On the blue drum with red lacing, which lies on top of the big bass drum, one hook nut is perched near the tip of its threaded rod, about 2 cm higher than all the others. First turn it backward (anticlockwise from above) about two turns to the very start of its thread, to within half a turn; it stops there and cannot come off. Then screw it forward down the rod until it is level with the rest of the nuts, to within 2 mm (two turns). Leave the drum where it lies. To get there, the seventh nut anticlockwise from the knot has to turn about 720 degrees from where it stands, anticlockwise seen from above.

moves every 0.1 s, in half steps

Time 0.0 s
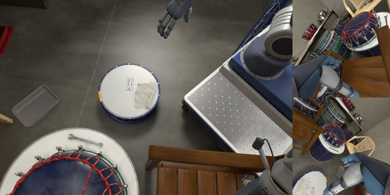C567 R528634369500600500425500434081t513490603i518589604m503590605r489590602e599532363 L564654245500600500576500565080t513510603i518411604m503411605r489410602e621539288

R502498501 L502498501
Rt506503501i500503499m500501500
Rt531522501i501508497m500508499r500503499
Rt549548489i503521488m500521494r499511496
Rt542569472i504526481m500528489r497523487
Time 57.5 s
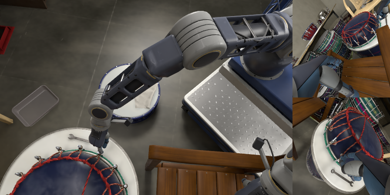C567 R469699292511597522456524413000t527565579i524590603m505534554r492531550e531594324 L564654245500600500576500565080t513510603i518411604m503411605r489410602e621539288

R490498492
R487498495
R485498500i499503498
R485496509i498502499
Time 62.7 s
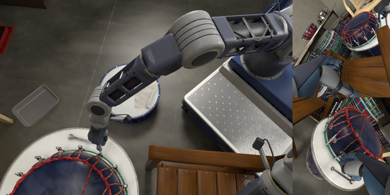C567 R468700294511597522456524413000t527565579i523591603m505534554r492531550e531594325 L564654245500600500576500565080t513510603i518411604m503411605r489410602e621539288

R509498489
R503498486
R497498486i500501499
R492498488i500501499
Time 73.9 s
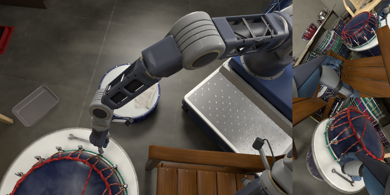C567 R469701292511597522456524413000t527565579i524591602m505534554r492531550e531595324 L564654245500600500576500565080t513510603i518411604m503411605r489410602e621539288

R492498488
R488498493
R486498498
R485498505i498501500
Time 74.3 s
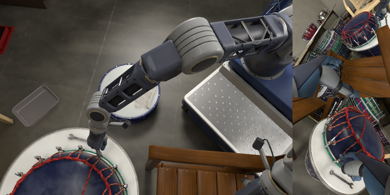C567 R467701290511597522457524413000t527565579i526593601m505534554r492531550e530598323 L564654245500600500576500565080t513510603i518411604m503411605r489410602e621539288

R487498512
R491498516i497498501
R497498518
R501498513
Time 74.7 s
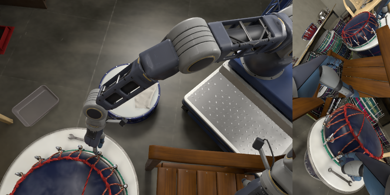C567 R465701292511597522456524413000t527565579i523595601m505534554r492531550e529599325 L564654245500600500576500565080t513510603i518411604m503411605r489410602e621539288

Ri500496501
Ri500497501
R502498501i501498501
hold
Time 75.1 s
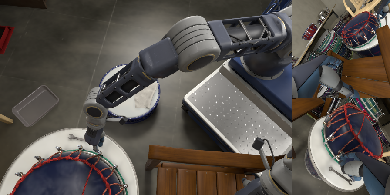C567 R465701293511597522456524413000t527565579i522591602m505534554r492531550e529598325 L564654245500600500576500565080t513510603i518411604m503411605r489410602e621539288

R507490509
R514478523i502500500
R521460539
R525442551i501501499
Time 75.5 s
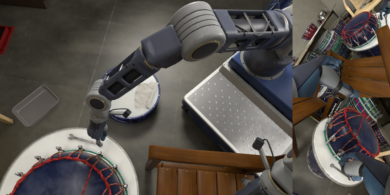C567 R468697298511597522456524413000t527565579i524591603m505534554r492531550e530592328 L564654245500600500576500565080t513510603i518411604m503411605r489410602e621539288

R527426556e524422531
R528416553
R525418545
R519428538
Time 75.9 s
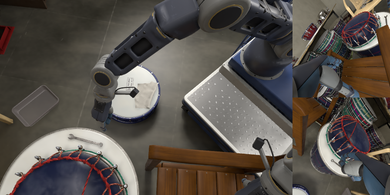C567 R474678310510597522456524413000t527565579i525592602m505534554r492531550e536575335 L564654245500600500576500565080t513510603i518411604m503411605r489410602e621539288

R515444528
R510458519
R506474511
R504486506
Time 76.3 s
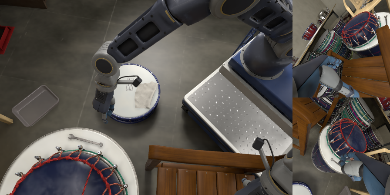C567 R475671313511597522456524413000t527565579i525592602m505534554r492531550e541568338 L564654245500600500576500565080t513510603i518411604m503411605r489410602e621539288

hold
hold
hold
hold
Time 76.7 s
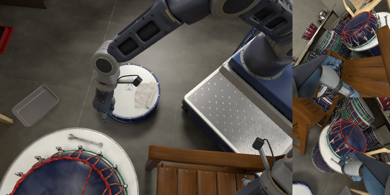C567 R475671313511597522456524413000t527565579i525592602m505534554r492531550e541567338 L564654245500600500576500565080t513510603i518411604m503411605r489410602e621539288

hold
hold
hold
hold
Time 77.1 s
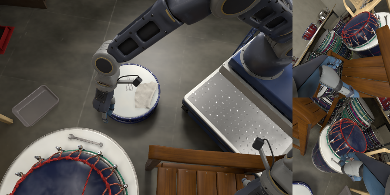C567 R475671313511597522456524413000t527565579i525592602m505534554r492531550e541567338 L564654245500600500576500565080t513510603i518411604m503411605r489410602e621539288

done
